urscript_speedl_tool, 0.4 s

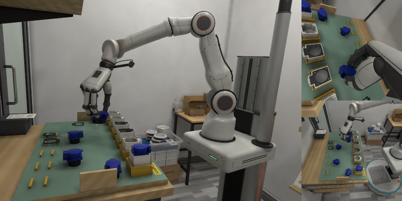R -213 242 913, 5 98 17, -51 17 -85, 37, tips 22 38 176, 34 97 178, 8 97 178, -14 60 80, -31 59 72. Base. Camera 380, 1 19 98, 100 -5 0

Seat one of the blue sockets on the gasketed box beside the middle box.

speedl(in_tool([0.240, 0.007, -0.040, -0.59, -0.46, -1.01]), a=5)
rq_move(213)
set_thumb([0.000, 0.000, 0.000])
set_index([0.000, 0.000, 0.000])
set_middle([0.000, 0.000, 0.000])
set_ring([0.000, 0.000, 0.000])
set_little([0.000, 0.000, 0.000])
set_base([0.000, 0.000, 0.000])
